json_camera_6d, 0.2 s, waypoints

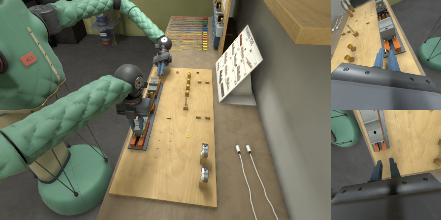R -105 59 770, 3 74 67, 99 7 -12, 21. L -29 -212 1205, -12 93 -33, -79 11 60, 14. Base. Camera 720, -3 -74 -67
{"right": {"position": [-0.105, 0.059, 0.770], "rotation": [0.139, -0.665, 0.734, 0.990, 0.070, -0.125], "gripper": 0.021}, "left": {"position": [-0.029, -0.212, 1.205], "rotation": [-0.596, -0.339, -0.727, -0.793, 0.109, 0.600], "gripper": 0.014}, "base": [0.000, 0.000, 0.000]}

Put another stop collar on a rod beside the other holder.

{"right": {"position": [-0.105, 0.059, 0.770], "rotation": [0.140, -0.664, 0.735, 0.990, 0.070, -0.125], "gripper": 0.021}, "left": {"position": [-0.034, -0.200, 1.189], "rotation": [-0.228, -0.463, -0.856, -0.965, -0.012, 0.264], "gripper": 0.007}, "base": [0.000, 0.000, 0.000]}
